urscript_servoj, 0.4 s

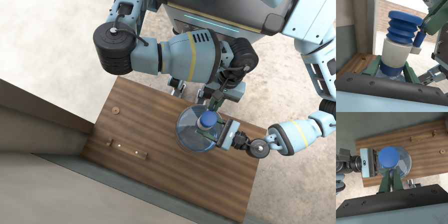R joints 129 -5 -90 110 81 -94 -65, 360 98 418, 41 -1 -91, -1 -100 0, 9. L joints 72 56 -72 107 -28 47 -98, 406 95 321, -13 -98 -13, -99 13 -1, 58. Torso joints 421. Base. Camera 578 15 1053, -22 -8 -97, -34 94 0
servoj([2.2581, -0.0949, -1.5743, 1.9194, 1.4178, -1.6456, -1.1278]) # right
rq_move(234) # right
servoj([1.2606, 0.9719, -1.2513, 1.8644, -0.4909, 0.8257, -1.7064]) # left
rq_move(121) # left
set_torso([0.421])
set_base([0.000, 0.000, 0.0000])

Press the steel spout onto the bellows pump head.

servoj([2.2341, -0.0998, -1.6053, 1.9180, 1.3897, -1.6275, -1.1228]) # right
rq_move(255) # right
servoj([1.2570, 0.9674, -1.2553, 1.8526, -0.4970, 0.8284, -1.7122]) # left
rq_move(144) # left
set_torso([0.420])
